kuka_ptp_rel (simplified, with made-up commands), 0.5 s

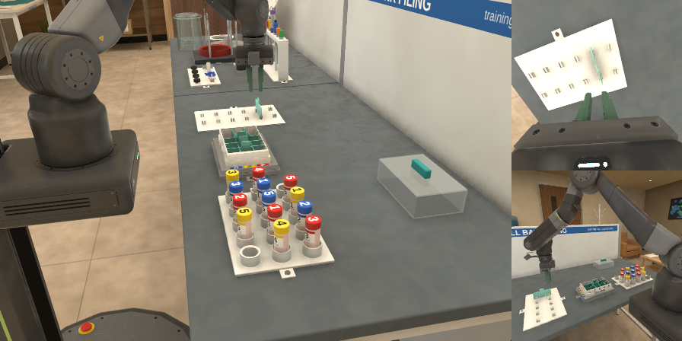R joints -49 57 67 0 55 -28, 508 411 112, 0 0 -100, 97 -23 0, 18. Torso joints 525. Base. Camera 288 -889 502, 14 88 -46, 98 -18 -3

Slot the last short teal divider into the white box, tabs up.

PTP_REL {A1 -1.38, A2 8.01, A3 -8.45, A4 -0.04, A5 0.62, A6 -10.26}
